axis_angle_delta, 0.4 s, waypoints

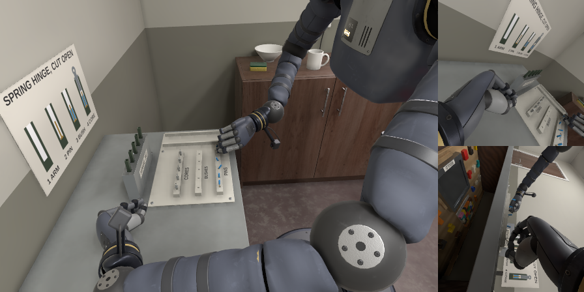R 418 -108 26, 93 -4 -36, 15 95 26, 0, tips 18 39 106, 19 53 108, 6 44 68, -10 41 60, -22 40 55. L 592 139 68, -37 -86 -34, -92 40 0, 0, tips 14 -39 123, 22 -48 125, 4 -49 125, -12 -51 122, -28 -53 110. Base. Camera 436 547 499, -4 -81 -58, -100 7 -3

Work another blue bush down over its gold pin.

right position: 0.0 0.4 0.2; rotation: -0.79 -0.26 0.56 13.8; thumb: 0.1 0.3 -0.1; index: 0.1 -0.3 -0.1; middle: 0.0 0.0 0.0; ring: 0.0 0.0 0.0; little: 0.1 0.0 0.0
left position: 0.0 0.0 0.0; thumb: 0.1 -0.3 0.0; index: 0.0 -0.2 0.0; middle: 0.0 0.0 -0.1; ring: 0.0 0.0 0.0; little: 0.0 0.0 0.0
base: 0.0 0.0 0.0
